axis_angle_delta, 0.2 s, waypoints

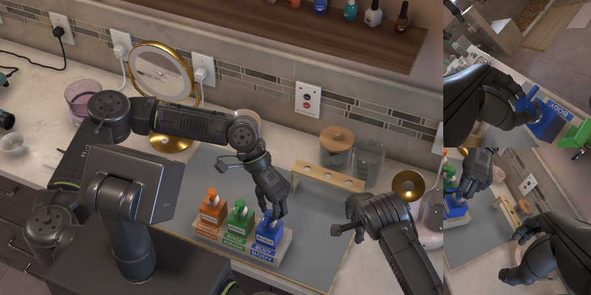R 393 -272 1134, 0 1 -100, 87 50 1, 46, tips 12 10 104, 20 68 105, 5 69 106, -8 34 55, -18 33 50. L 425 -69 1023, -9 -1 -100, 33 94 -4, 16, tips 14 -24 104, 20 -54 105, 5 -52 105, -8 -36 47, -18 -35 43. Base. Camera -331 -415 2192, 57 34 -75, 46 -89 -6

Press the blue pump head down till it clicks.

right position: 0.0 0.0 0.0; gripper: 4.6; thumb: 0.0 0.0 0.0; index: 0.1 0.0 0.0; middle: 0.0 0.0 0.0; ring: 0.0 0.0 0.0; little: 0.0 0.0 0.0
left position: 0.0 0.0 0.0; rotation: 0.07 0.08 0.99 0.7; gripper: 0.1; thumb: -0.1 -1.1 -0.3; index: -0.1 0.5 -0.2; middle: 0.0 0.4 -0.2; ring: 0.0 0.0 0.0; little: 0.0 0.0 0.0
base: 0.0 0.0 0.0
